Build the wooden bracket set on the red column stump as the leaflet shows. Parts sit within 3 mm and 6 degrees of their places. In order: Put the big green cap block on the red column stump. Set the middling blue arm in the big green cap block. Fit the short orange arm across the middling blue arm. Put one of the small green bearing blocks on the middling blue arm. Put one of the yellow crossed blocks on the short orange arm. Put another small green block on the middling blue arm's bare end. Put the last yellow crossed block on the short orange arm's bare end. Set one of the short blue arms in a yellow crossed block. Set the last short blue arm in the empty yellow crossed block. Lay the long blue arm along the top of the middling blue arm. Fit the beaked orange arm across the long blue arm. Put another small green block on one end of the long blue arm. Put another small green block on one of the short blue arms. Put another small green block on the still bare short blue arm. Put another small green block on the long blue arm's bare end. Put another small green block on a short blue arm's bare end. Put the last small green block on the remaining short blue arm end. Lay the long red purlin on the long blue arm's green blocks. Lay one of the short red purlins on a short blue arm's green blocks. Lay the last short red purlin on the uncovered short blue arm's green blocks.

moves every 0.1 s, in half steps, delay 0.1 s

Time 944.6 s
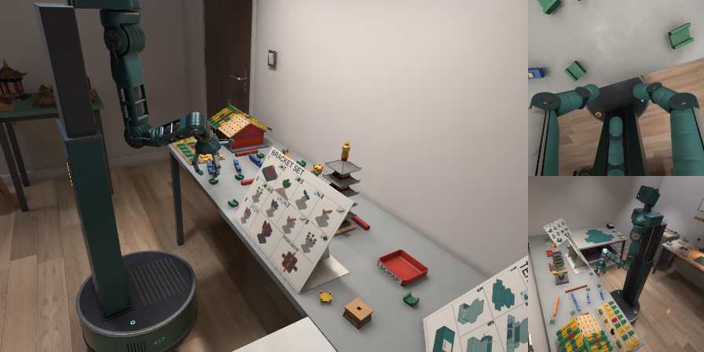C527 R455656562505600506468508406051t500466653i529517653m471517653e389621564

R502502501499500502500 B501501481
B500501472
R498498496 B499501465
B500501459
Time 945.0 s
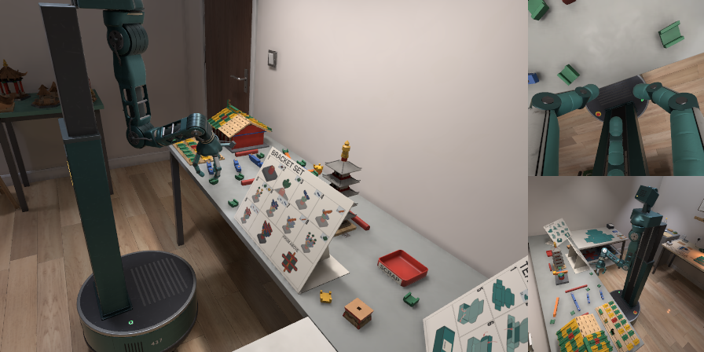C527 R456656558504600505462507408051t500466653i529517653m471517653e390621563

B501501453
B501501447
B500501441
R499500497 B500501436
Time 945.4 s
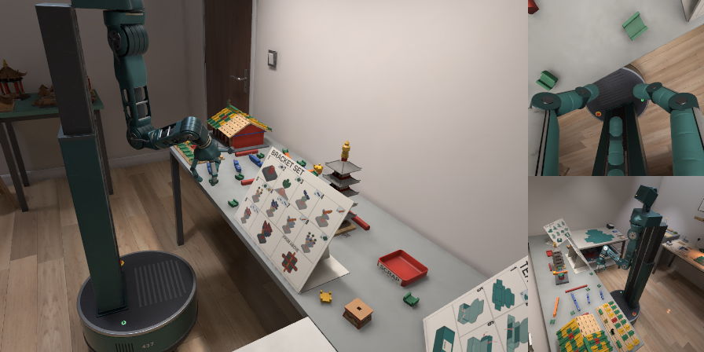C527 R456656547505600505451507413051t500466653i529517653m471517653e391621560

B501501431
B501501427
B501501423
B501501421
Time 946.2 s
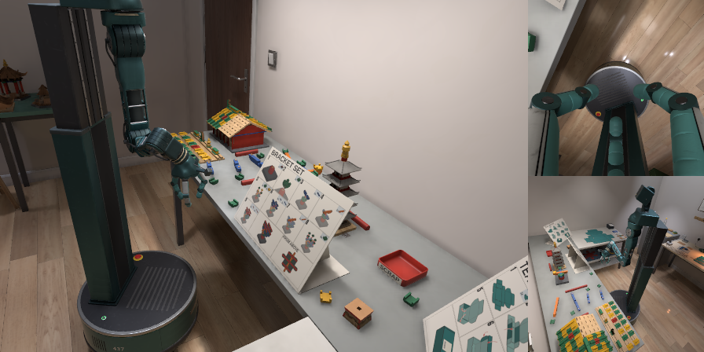C527 R443656507507600502416507446051t500466653i529517653m471517653e392621550

B502501418
B502501420
B501501422
B501501426
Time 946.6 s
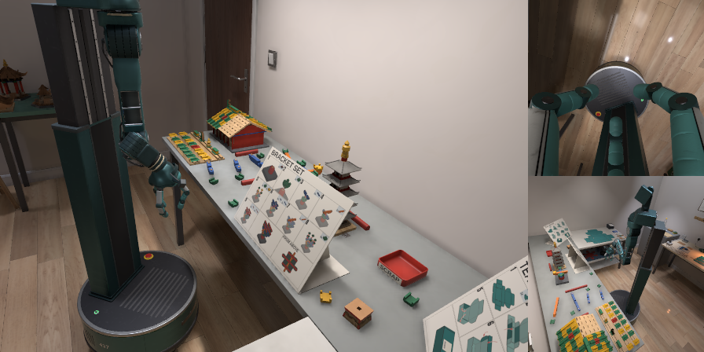C527 R431656492507600501406507466051t500466653i529517653m471517653e391621545

B502501430
B502501435
B502501439
B501501445
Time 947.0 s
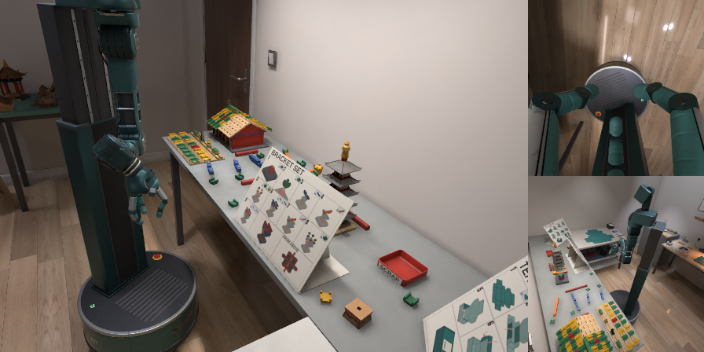C527 R415656479507600499401507489051t500466653i529517653m471517653e388621541

B501501451
B501501459
B501501466
B501501472
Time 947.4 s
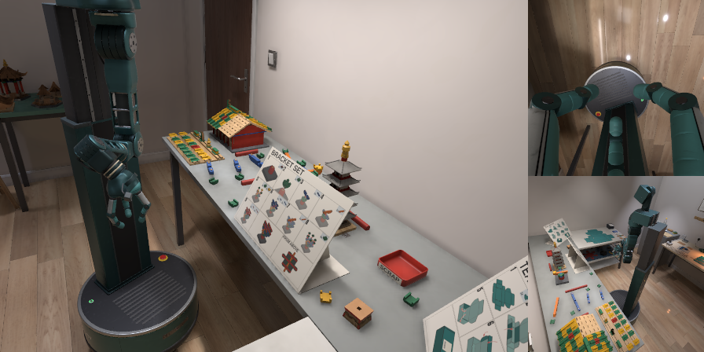C527 R405656474507600498400507502051t500466653i529517653m471517653e386621538

B501501480
R501500501 B501502488
B502502495
B507502496
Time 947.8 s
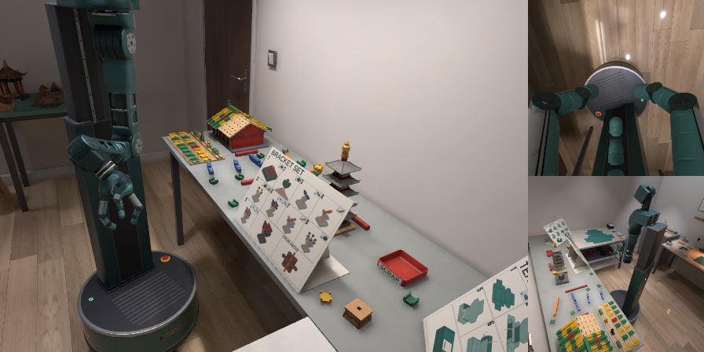C527 R400656472507600498401507508051t500466653i529517653m471517653e385621537

B515501490
R503500497 B526501480
B536500469
B546499460
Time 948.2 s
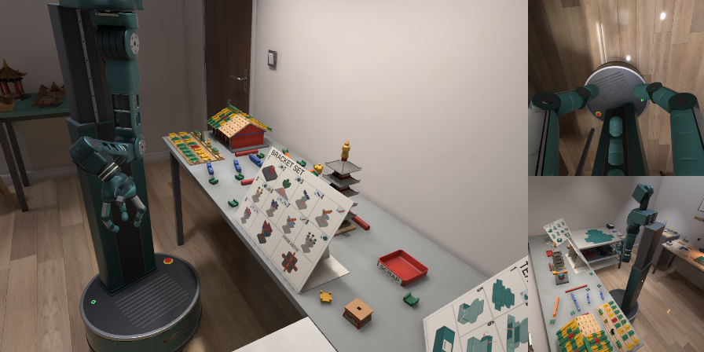C527 R405656467507600497401507510051t500466653i529517653m471517653e390621533

B553498455
B559497453
B563497451
B566496451
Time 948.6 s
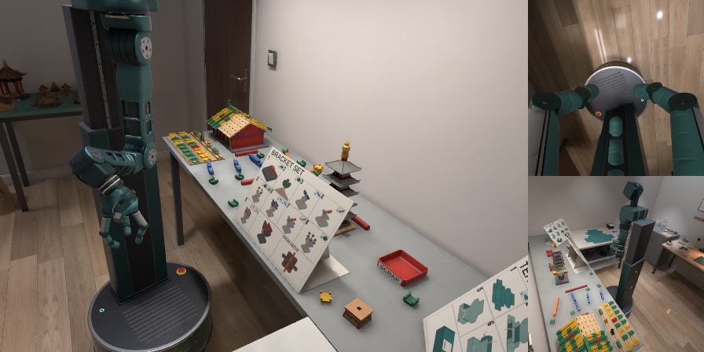C527 R412656447506600497402507521051t500466653i529517653m471517653e403621516

B567496451
B566495453
B563495457
B559496462
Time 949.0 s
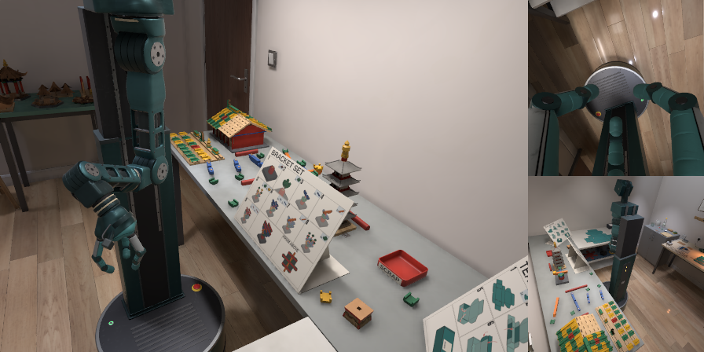C527 R418656425506600496405507532051t500466653i529517653m471517653e419621491

B553496468
B545497473
B536497480
B527497487
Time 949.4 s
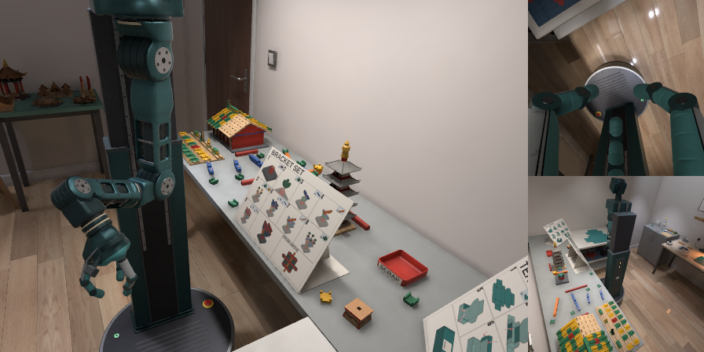C527 R421657402505600496410506543051t500466653i529517653m471517653e428621470

B516498493
B506498501
R500498504
hold
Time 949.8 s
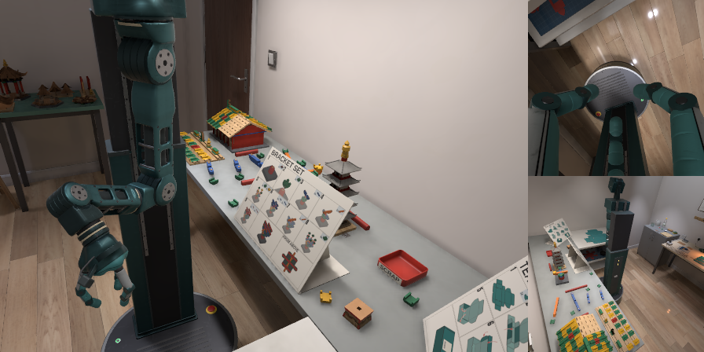C527 R422656397505600496411507544051t500466653i529517653m471517653e432621463

hold
hold
hold
hold
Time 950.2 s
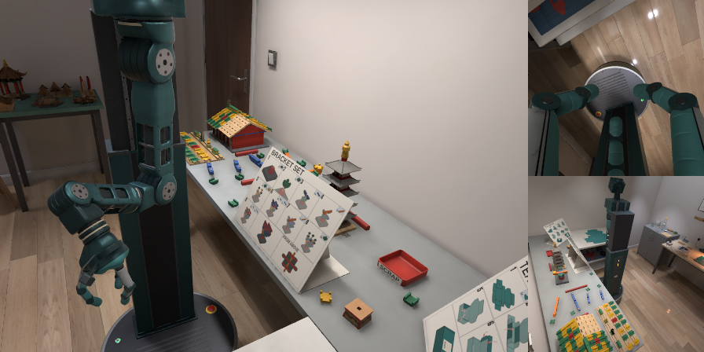C527 R422656397505600495411507544051t500466653i529517653m471517653e432621463

hold
R524494506500492500500t500503500i497498500m503499500 B500500500
R550490510500484500500t500506499i493496498m507496498
R579486514499476502500t500502500i498499500m502499500
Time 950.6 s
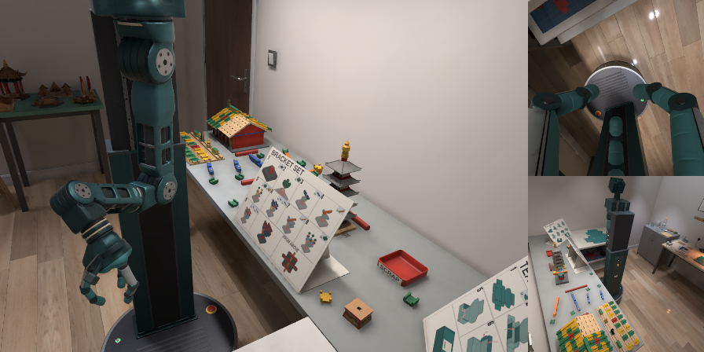C527 R423656397505600496410507543050t500467653i529517653m471517653e432621463

R601482519499470502500
R612478522502466501500
R619476522503464499500
R621478523501464498500
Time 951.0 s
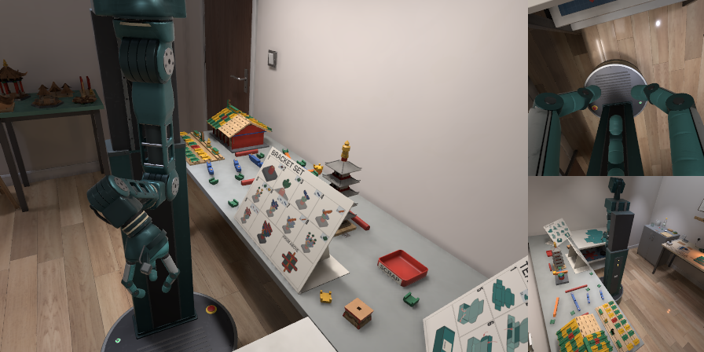C527 R447651402504600497402505519045t500469653i527515653m473515652e433621467

R621478523501464498500
R621476521501462498500
R621476521501462498500
R623476522501464498500
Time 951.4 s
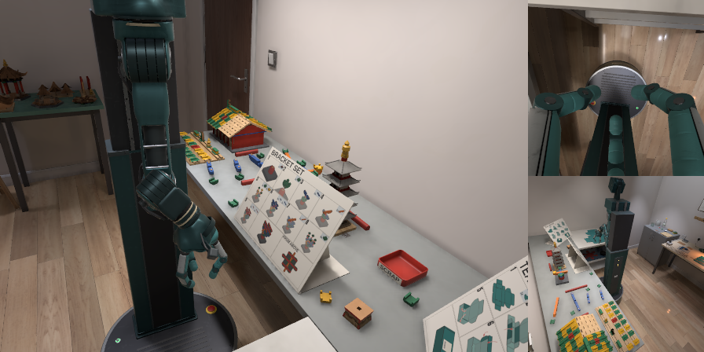C527 R473646407504600499401504491045t500469653i527515653m473515653e434621462

R623476522501464498500
R621478523501462498500
R621478523502462496500
R623476522502464496500
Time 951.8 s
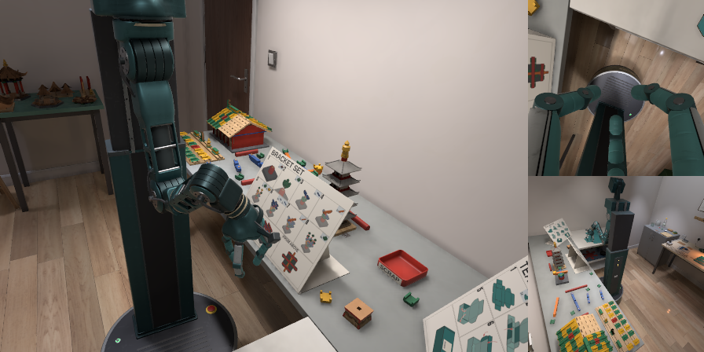C527 R500642413504600500407504464045t500469653i527515653m473515653e444619451

R623476522501464498500
R623476522501462498500
R621476521502462496500
R620482521502464496500
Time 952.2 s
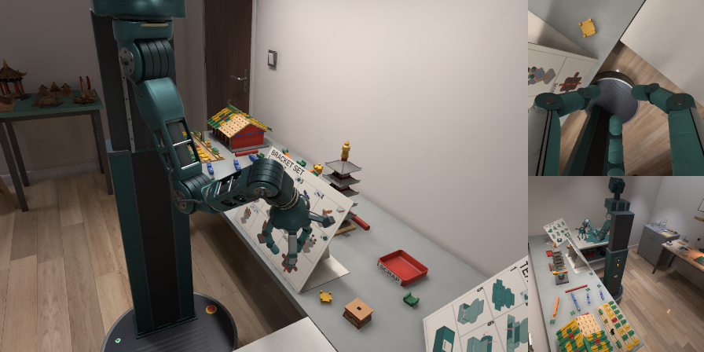C527 R523637417504600502418505442045t500469653i527515653m473515653e462613442

R613492520502466496500
R589510516500474496500
R563528512499482497500
R538538508501488498500
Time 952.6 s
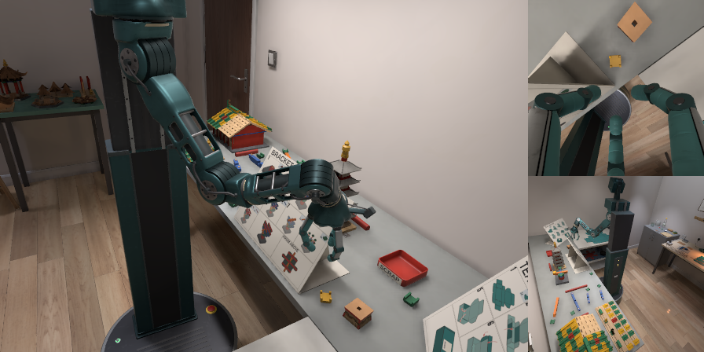C527 R548637422505600504436506423045t500469653i527515653m473515653e479602438

R521542502501492498500
R511554500499496497500
R507568499
R503584499
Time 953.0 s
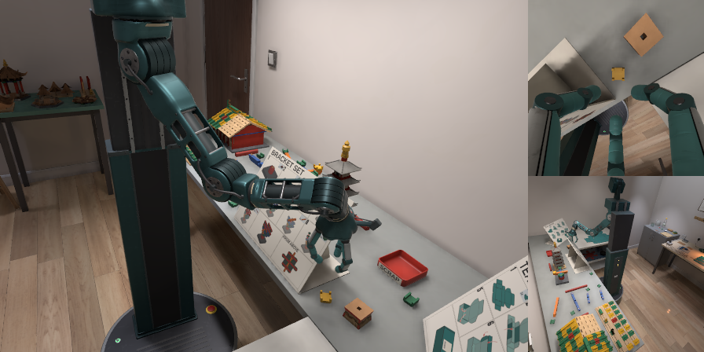C527 R552646423505600504440506420045t500469653i527515653m473515653e482600438

R500590500
R500576500
R500554500
R500526500
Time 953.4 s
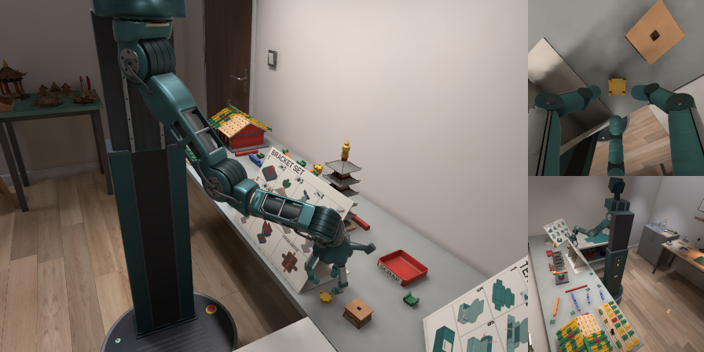C527 R553666423505600504440506420045t500469653i527515653m473515653e482600438

R500508500
hold
hold
R500512500
R500526500
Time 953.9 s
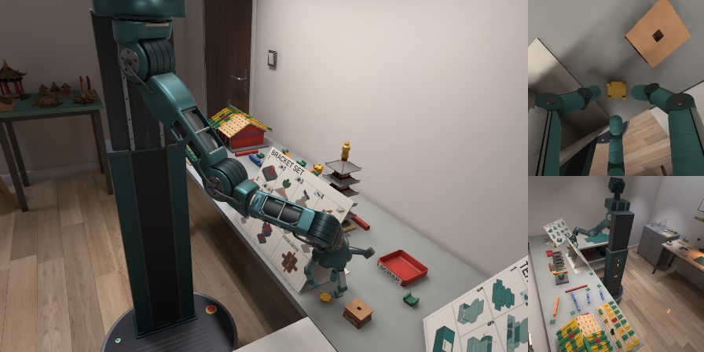C527 R553668423506600504440507420045t500469653i527515653m473515653e482600438

R500534500
R498536499
R500532500
R500526500
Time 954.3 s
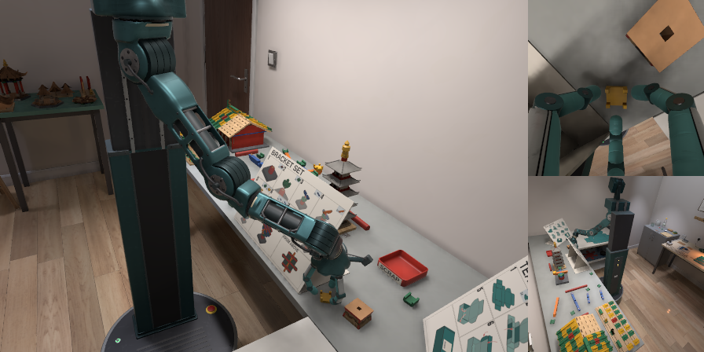C527 R553675423505600504440507420045t500469653i527515653m473515653e484598437

R500514500
hold
hold
hold
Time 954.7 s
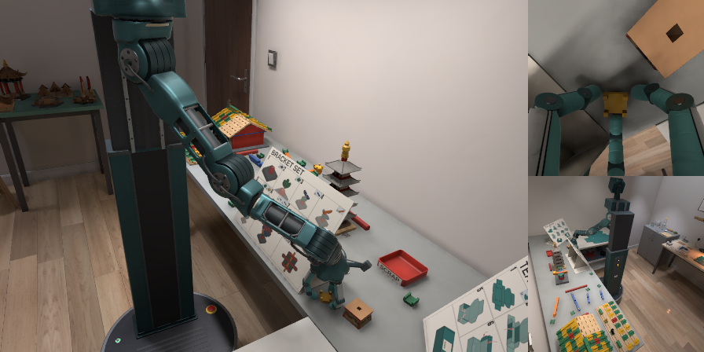C527 R553678423506600504440507420045t500469653i527515653m473515653e486596436

Rt500505500i495497500m504497500
hold
Rt500505500m505497500
Rt500505500i495497500m505497500
Rt500505500i495497500m505497500
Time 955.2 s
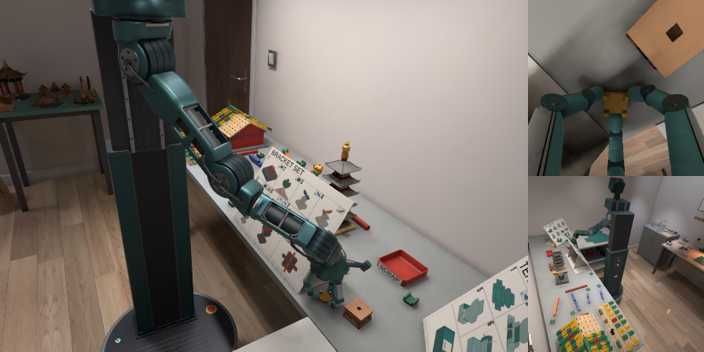C527 R553678423506600504440507420036t500474653i523513653m477513653e486596436

Rt500502499i497498499m502499499
Rt500504498i494496497m504498498
Rt500503498i495497497m502499498
Ri496498498
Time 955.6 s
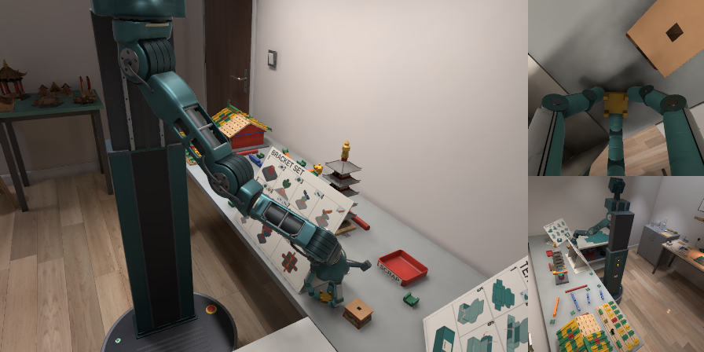C527 R553678423506600504440507420032t500475653i522512653m480512652e486596436

hold
hold
R494476493504506500500
R486448487508514501500
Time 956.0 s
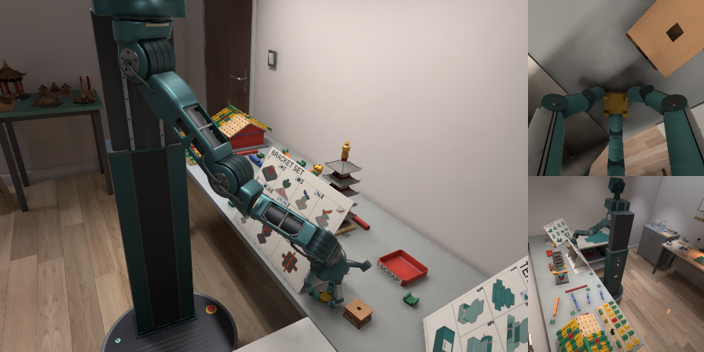C527 R553678423505600505440507420032t500475652i522513653m480512652e486596436

R477422488510524502500
R469404491513530501500i495497498
R465390507513528501500t500504498i494496497m503498499
R463384530510522502500
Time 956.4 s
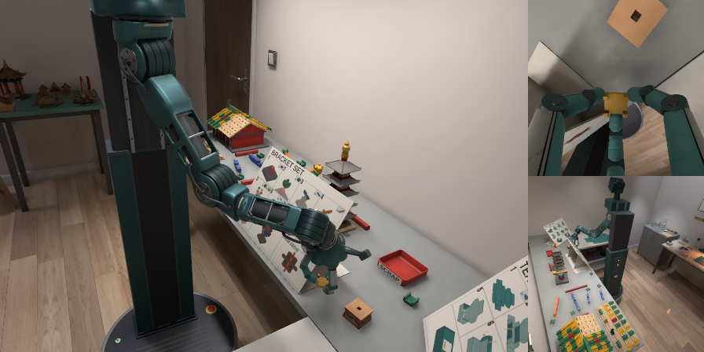C527 R548662421506599511428512432032t500475652i522512653m480512652e476604438

R469390556506514502500i495497498
R475402579502504501500t500504499i495497498
R481410594498496499500
R485416602498492499500
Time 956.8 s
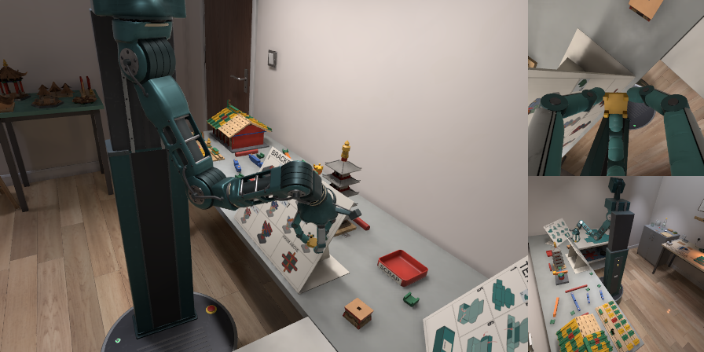C527 R541636434508599514421514440032t500475652i521512652m480511652e470609444

R487420606501490498500
R490422609501488498500
R494426611501488498500
R497430614501488498500
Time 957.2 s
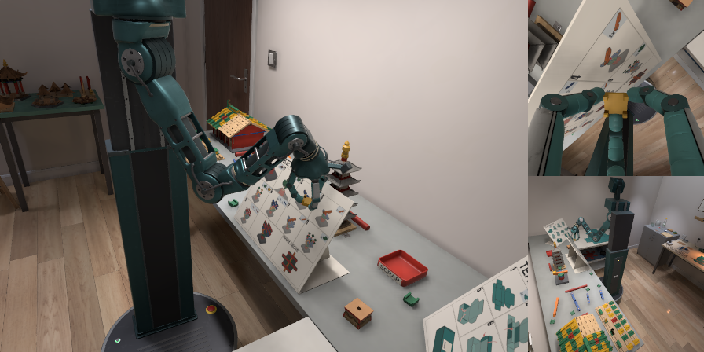C527 R538621454509599513426515435032t500475652i521512652m480511652e473610452

R503442619500488500500
R508454623497486503500t500503499i497497499m501499500
R514470626493484506500i497497499
R519488628492482508500i497497499
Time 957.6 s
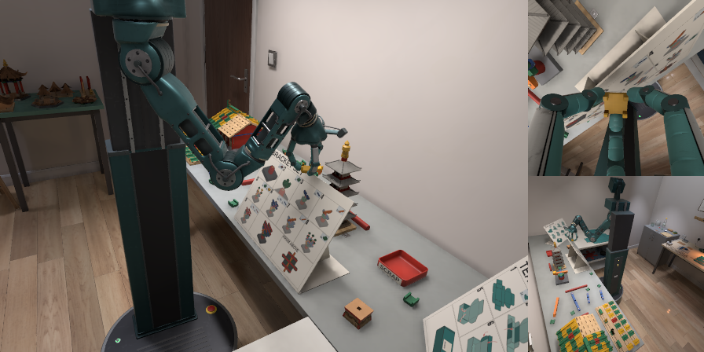C527 R539607483507599511433513427032t500475652i521512652m480512652e482606463

R521508629494482508500i496497498
R517526627496482505500i496496498
R512542620496480500500t500504499i495496498m502498499
R507556616496476498500i495496498m503498499
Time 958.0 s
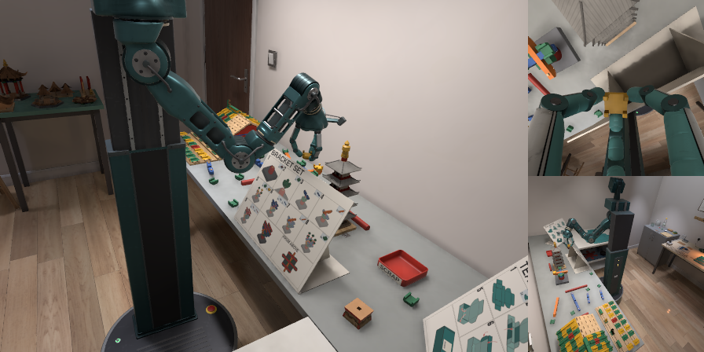C527 R543610511500600506444505418032t500475652i521512652m480512652e488600479

R502566612499474497500i495496498
R499574608502474496500i495496498
R496578607501474494500
R495580604501472492500t500504498i495496498m502498499
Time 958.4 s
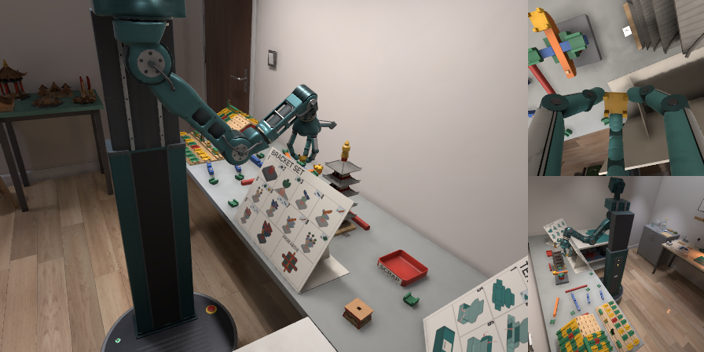C527 R543625536500600504460504408032t500475652i521512652m480511652e485600490

R494576600504472491500i495496498
R494572591503474493500i495496498
R495558572503480493500i495495498
R498544549502486494500i495495498
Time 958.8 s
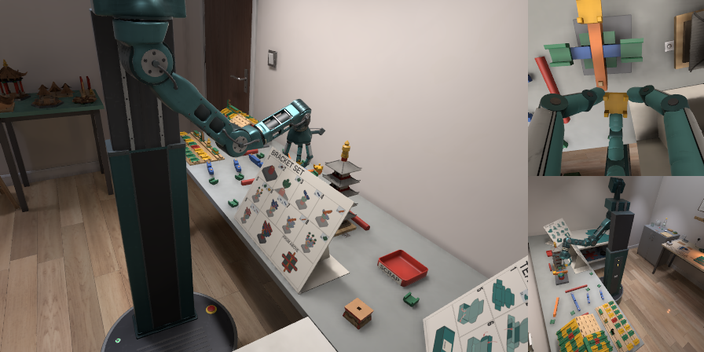C527 R541641557504600505480505402032t500475652i521512652m480511652e482597499

R502524527503492497500i495495498
Ri495495498
Rt500503499i496496498m500499499
Ri496496498
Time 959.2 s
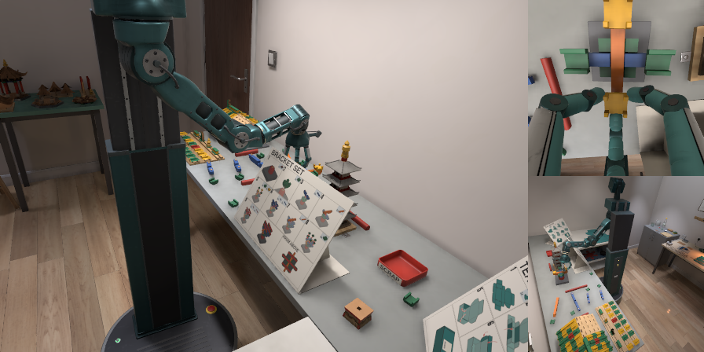C527 R541645562505600506485507401032t500475652i521512652m480512652e483595502

Ri496496498m501499500
R500504500498500499500i496496498m501499500
R500508500497500501500i496496498
R500510500497500503500i496496498
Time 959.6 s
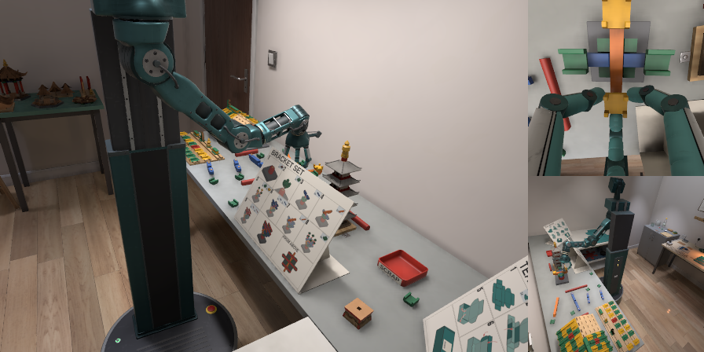C527 R541646562506600506485507401032t500475652i521512652m479512652e483595502

R500510500498500504500i496496498
R500508500499500502500i496496498
R500506500i496496498
R500506500i496496498
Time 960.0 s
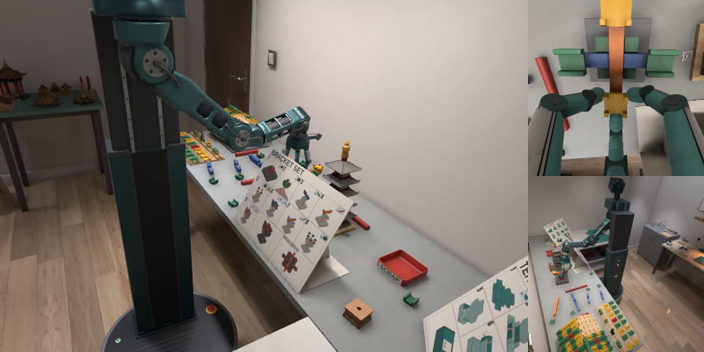C527 R541648562504600504485505401032t500475652i521512652m479512652e484594503

R500508500i496496498
R500510500i496496498
Ri496496498
R498502499i496496498
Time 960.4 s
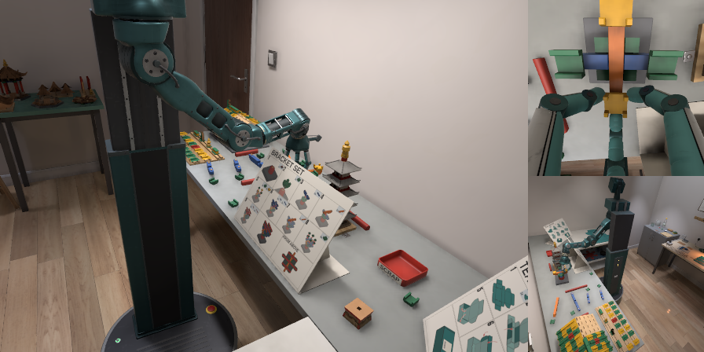C527 R541649562504600504485505401032t500475652i521512652m479512652e484594503

Ri496496498
Ri496496498
Ri497497498
Rt500501500i498498500m501499500
Rt500499500i500500501m499500500
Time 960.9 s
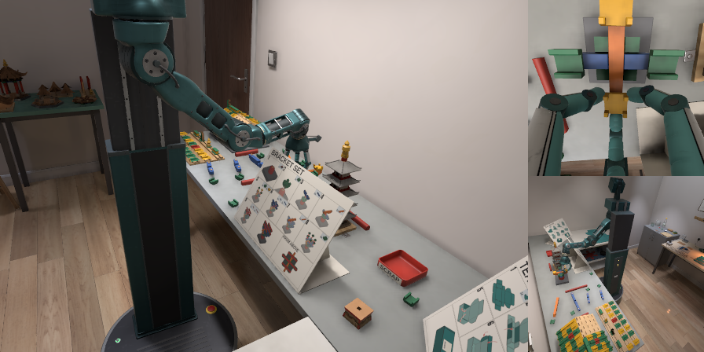C527 R541649562504600504485505401032t500475652i521512652m479512652e483594503

Ri501500500
Rt500498500i501501500m498501500
Rt500498500i502501499m497502500
Rt500497500i503502500m496502500
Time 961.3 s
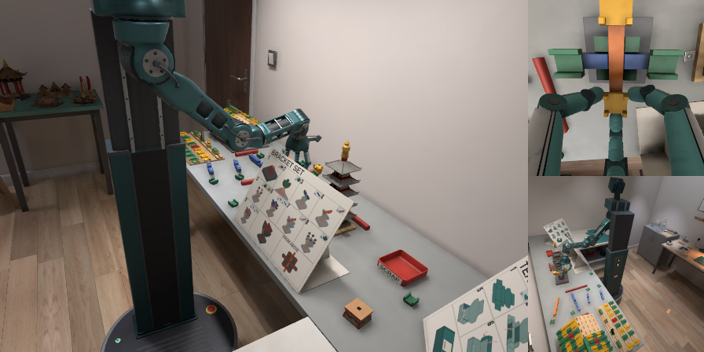C527 R541649562504600504485505401034t500474652i522513653m479512652e483594503

Rm496502500
Rt500498500i503502500m497502500
hold
Rt500499500
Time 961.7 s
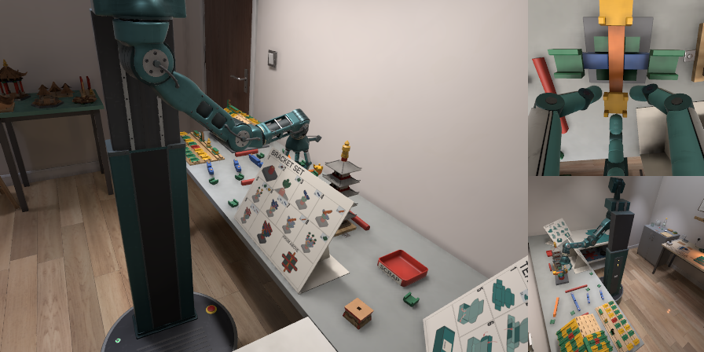C527 R541650562504600504485505401041t500471652i525515653m475514652e483594503

hold
hold
R501482498t500496500i503501500m497502500
R500464496500496500500
R496452483499490502500t500497500
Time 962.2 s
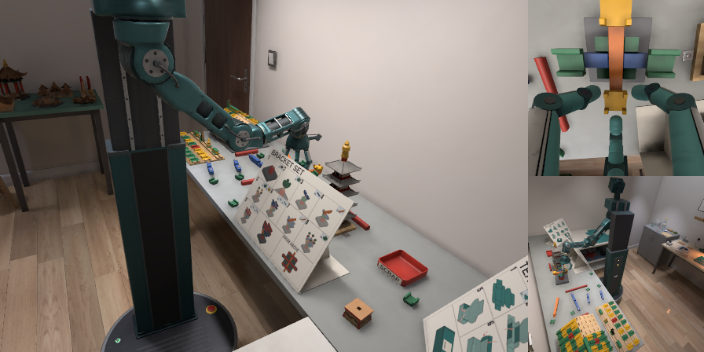C527 R541647562504600505485505401047t500468652i528516652m473516652e483594503

R491444470498484506500
R487426455497476507500
R483408443499472508500
R478398434501478509500
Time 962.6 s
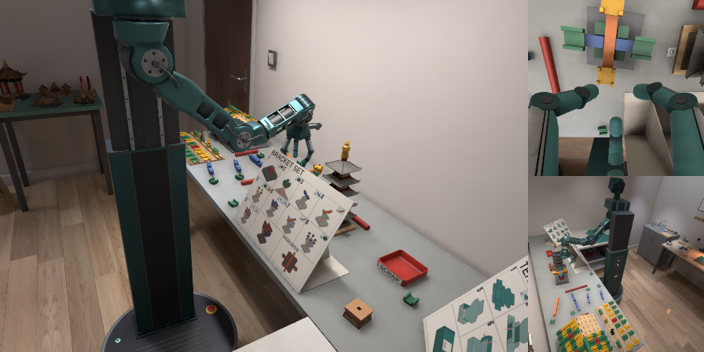C527 R539633555500600504499504400051t500466652i529517652m471517652e485594501

R472398427501486509500
R465406420506504507500
R457420412513522506500
R445446405518542503500
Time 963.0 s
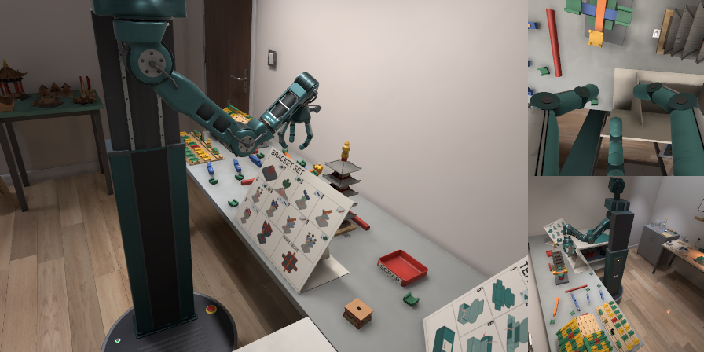C527 R532612538496600508503508400051t500466652i529517652m471517652e488594494

R436472401520556504500
R430498398517558507500
R429520396511554511500
R433540397507548514500
